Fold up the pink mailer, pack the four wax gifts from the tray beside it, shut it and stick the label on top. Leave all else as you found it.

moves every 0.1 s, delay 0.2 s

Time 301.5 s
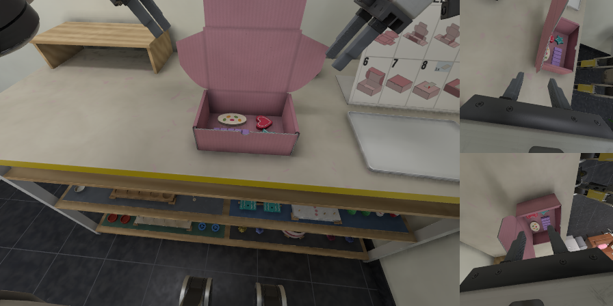C550 R555542346454589503489498401042e605524284 L462539375557582490494492400050e433512310 E505550

R515496526501500508500 L500503495502500496500
R504501529501500508500 L501503495502500496497
R494505526501501508500 L500504495502500495500
R489506520501501507503 L500503496502500495500
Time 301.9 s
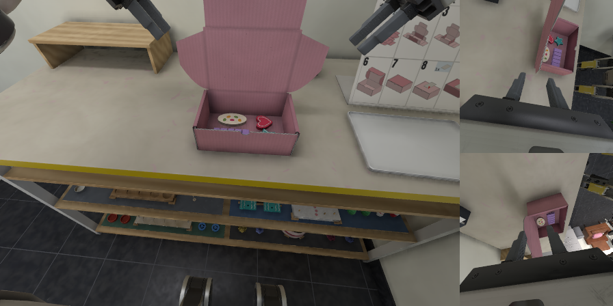C550 R565539356443582504489497401042e598522289 L462540373560580492494495400040e421515308 E505550

R492504511501501504500
R497501504500500501497 L501500499
R500500500500500500500
hold
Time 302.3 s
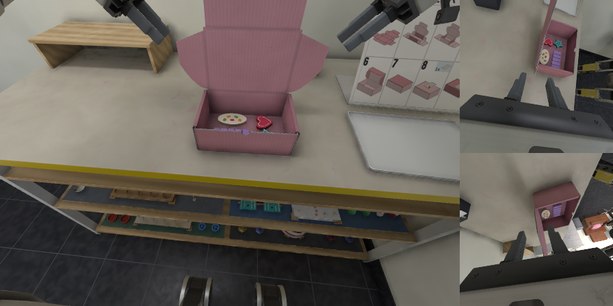C550 R562541363436577505488497401045e593522292 L462541372564577494494497400040e416517307 E505550

hold
hold
R489514501500500500491 L511514499500500500492
R479526501500500500486 L521527498500500500486
